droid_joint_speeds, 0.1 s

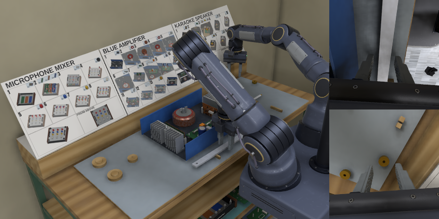R joints 21 68 12 29 -31 79 -132, 655 -414 912, 0 0 -100, 87 49 0, 42. L joints -7 48 23 123 -63 41 -9, 334 49 877, 0 0 -100, -100 4 0, 40. Torso joints 563. Base. Camera -377 949 1730, 65 -55 -51, -67 -74 -6

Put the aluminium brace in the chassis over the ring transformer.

[0.00, 0.00, 0.00, 0.00, 0.00, 0.00, 0.00, 0.61, 0.00, 0.02, -0.01, -0.01, -0.01, 0.00, 0.00, 1.00, 0.000, 0.000, 0.000, 0.00]
